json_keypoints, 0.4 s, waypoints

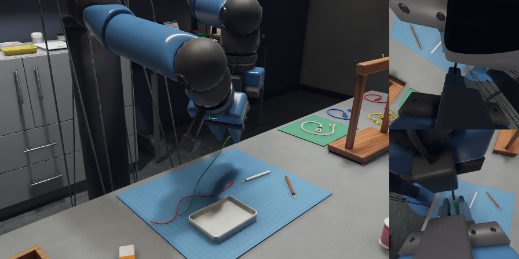R 522 -152 899, -19 64 -74, 96 28 0, 23. L 507 -101 895, 1 0 -100, -96 -28 -1, 4. Base. Camera 870 -680 1169, -59 71 -39, 77 64 0
{"right": {"points": [545.0, -229.4, 988.0, 501.5, -158.5, 898.9, 543.3, -146.4, 898.7]}, "left": {"points": [506.5, -101.2, 1015.4, 495.5, -104.4, 895.3, 518.9, -97.6, 895.5]}, "base": [0.0, 0.0, 0.000]}

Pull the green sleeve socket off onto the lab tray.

{"right": {"points": [545.2, -228.4, 987.2, 512.7, -154.2, 898.0, 532.4, -148.5, 898.0]}, "left": {"points": [506.5, -101.3, 1015.4, 497.6, -103.9, 895.3, 516.8, -98.3, 895.5]}, "base": [0.0, -0.1, 0.000]}
